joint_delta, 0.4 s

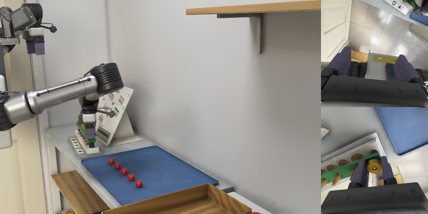R joints 107 27 -115 115 98 -68 113, 441 -78 100, 0 0 -100, -49 -87 0, 29. L joints 132 38 -78 112 138 -109 86, 309 140 468, 0 0 -100, 0 -100 0, 94. Torso joints 290. Base. Camera -292 -1592 596, 58 78 -22, 80 -60 -3

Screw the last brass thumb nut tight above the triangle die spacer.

R500498500498501500512512 L500500500500500500500500 B500500500
